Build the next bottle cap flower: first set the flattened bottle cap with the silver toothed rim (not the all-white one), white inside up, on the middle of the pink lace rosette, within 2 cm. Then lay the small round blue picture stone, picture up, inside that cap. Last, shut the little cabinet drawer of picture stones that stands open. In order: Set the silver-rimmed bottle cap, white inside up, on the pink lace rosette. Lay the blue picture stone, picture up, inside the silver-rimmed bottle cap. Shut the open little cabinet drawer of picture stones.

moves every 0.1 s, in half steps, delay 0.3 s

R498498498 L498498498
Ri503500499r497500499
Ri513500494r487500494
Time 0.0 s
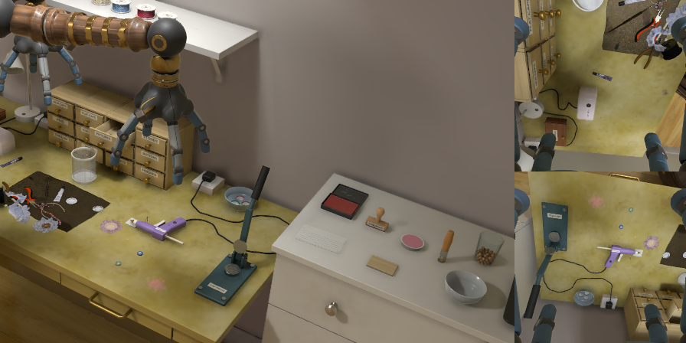C532 R470699583500600500458500591196t500390679i609500679m500609679r391500679e369636610 L370718697500600500542500409195t500610679i610500679m500390679r390500679e267662700

Ri523500489r477500489
R498500496i526500486r474500486
Ri522500486r478500486
Ri515500489r485500489
hold
Ri504500496r496500496
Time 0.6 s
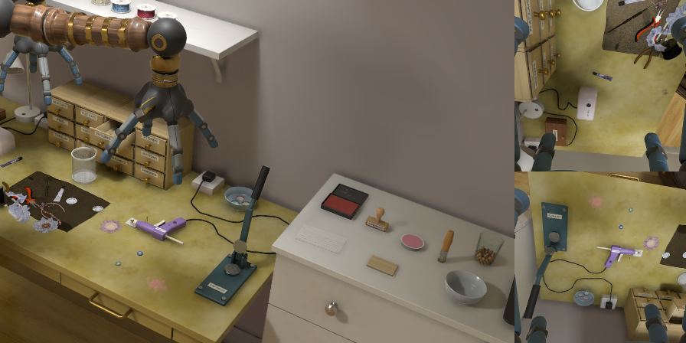C532 R469699583500600500458500591196t500390679i635500667m500609679r365500667e369636610 L370718697500600500542500409195t500610679i610500679m500390679r390500679e267662700

Ri502500498r498500498
R498502498i503500497r497500497
R498508498e504508498 L498496496e508508503
R500518498i504500496r496500496e506518501 Le509518505
R500526496e506526501 Le511526507
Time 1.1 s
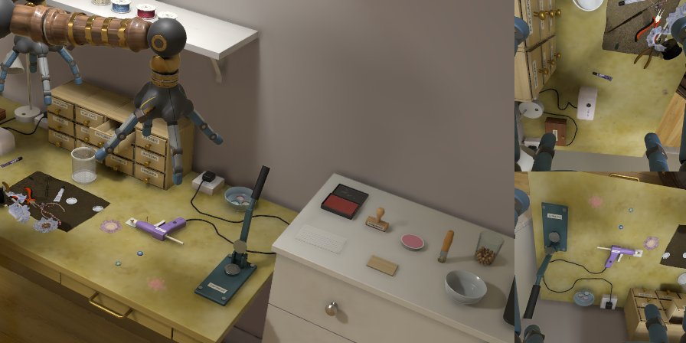C532 R469699583500600500458500591196t500390679i643500660m500609679r357500660e369636610 L370718697500600500542500409195t500610679i610500679m500390679r390500679e267662700

R498530496e504532500 Le511530509
R498532498i504500496r496500496e504534498 Le513530510
R498530498e504530498 L498498498e513528508
R498526498e504526498 Le511524507
R498520496e504520498 L498500498e511518505
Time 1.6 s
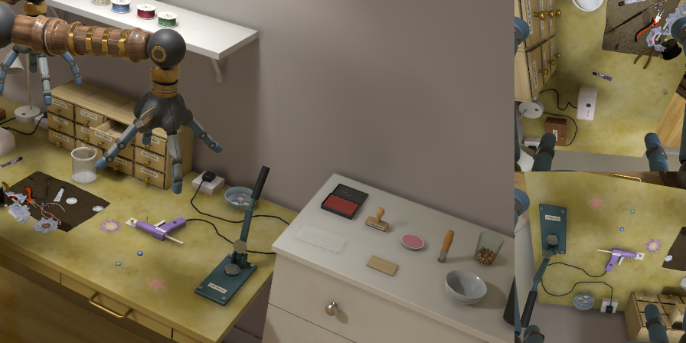C532 R469706583500600500458500591196t500390679i643500660m500609679r357500660e369642610 L370718697500600500542500409195t500610679i610500679m500390679r390500679e268667702

R498510496e504510498 Le510510503
hold
hold
R491506509500498500500t500503500i503500497m500498500r497500497
R481512522500494500500t500509500m500492500
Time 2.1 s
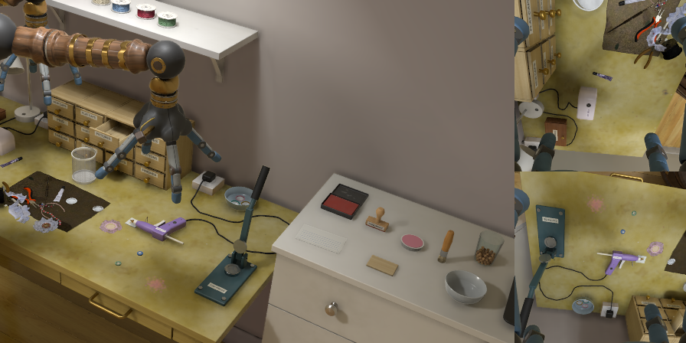C532 R469711583500600500458500591196t500390679i643500660m500609679r357500660e369649610 L370718697500600500542500409195t500610679i610500679m500390679r390500679e269673703

R472520535500490500500t500512500m500488500
R462528548500488500500t500510500m500489500e459512509
R452536563502486500500t500507500m500489500e446512510
R445540572502482500500t500505500m500489500e441516507
R441542575500482500500t500505500m500489500e439518505
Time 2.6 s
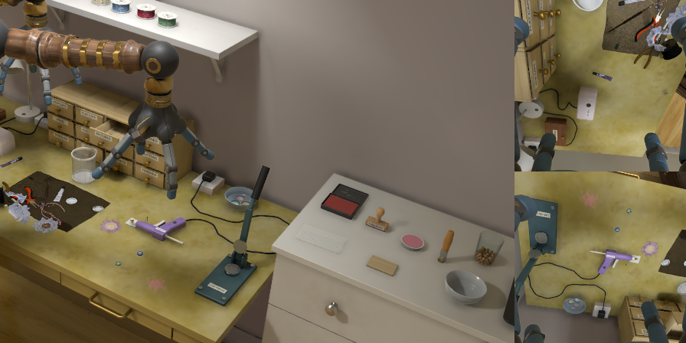C532 R465715589500600499453500588179t500401679i642500661m500599679r358500661e364651610 L370718697500600500542500409195t500610679i610500679m500390679r390500679e269673703

R440544577500482500500t500506500m500489500e441516501
R440544577500480500500t500507500m500489500e446514500
R443544576502480500500t500508500m500489500e450512498
R443546576502482500500t500508500m500489500e456510497
R443548576502482500500t500508500m500489500e460508495
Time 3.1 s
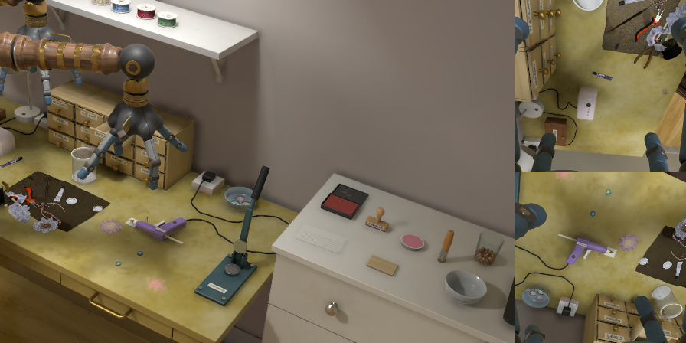C532 R450726611500600499439501579153t500411679i642500661m500583679r358500661e347655612 L370718697500600500542500409195t500610679i610500679m500390679r390500679e269673703

R443552576502480500500t500508500m500488500e466510494
R445558572500480500500t500508500m500488500e473510493
R447564568500482500500t500508500m500488500e481510492
R450568564502482500500t500509500m500487500e489510491
R455574557502482500500t500511500m500487500e497510490
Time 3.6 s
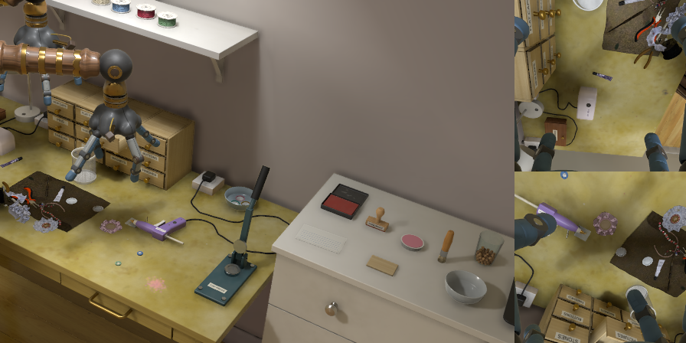C532 R434741633500600500425500566123t500423679i642500661m500566679r358500661e333659611 L370718697500600500542500409195t500610679i610500679m500390679r390500679e269673703

R460582550502484500500t500512500m500487497e509510489
R469588539t500512499m500487491e522510488
R481590526t500513500m500488489e531508490
R490580513t500512500m500489487e538508488
R496566503t500512496m500488491e536506488
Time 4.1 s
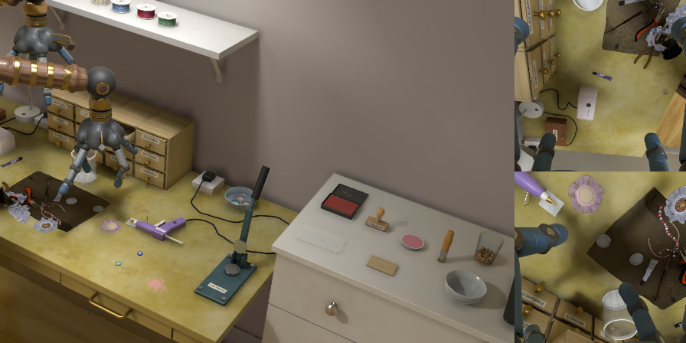C532 R421762649500600499415500553088t500439679i642500661m500547678r358500661e330662608 L370718697500600500542500409195t500610679i610500679m500390679r390500679e269673703

R498546498t500512490m500494495e529504491
R500528496t500511488e521502494
R500512496t500512489m500497500
Rt500510494m500499500
Rt500504500i502500498m500493496r498500498
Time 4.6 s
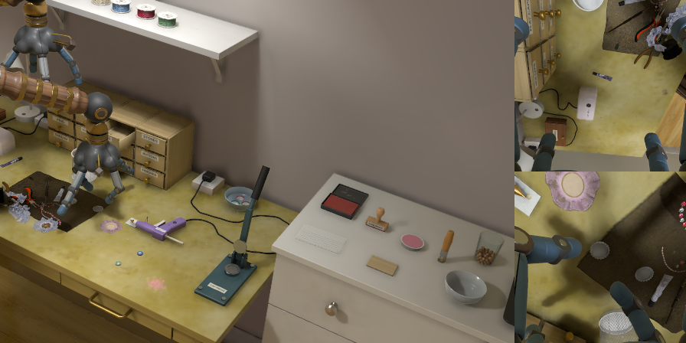C532 R419781653500600499415500553051t500460672i642500661m500530663r358500661e339664605 L370718697500600500542500409195t500610679i610500679m500390679r390500679e269673703

Rt500495503i504500497m500499500r496500497
Rt500498498
Rt500502497
hold
R500496496t500503499
